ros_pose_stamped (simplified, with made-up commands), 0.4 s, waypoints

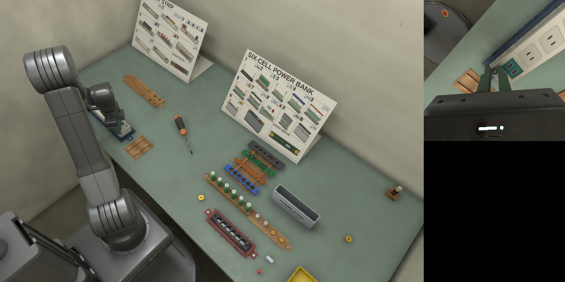R 299 365 876, 0 0 -100, 60 80 0, 13. Base. Camera 31 -435 1944, 39 38 -84, 70 -72 1
pose: {position: {x: 0.2993, y: 0.3649, z: 0.8760}, orientation: {x: -0.315, y: -0.949, z: -0.002, w: 0.002}}
gripper: {position: 0.0131}
base: {forward: 0.0000, left: 0.0000, turn_left: 0.000}

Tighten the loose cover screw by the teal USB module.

pose: {position: {x: 0.2994, y: 0.3650, z: 0.8745}, orientation: {x: 0.138, y: -0.990, z: 0.000, w: -0.001}}
gripper: {position: 0.0129}
base: {forward: 0.0000, left: -0.0005, turn_left: 0.000}
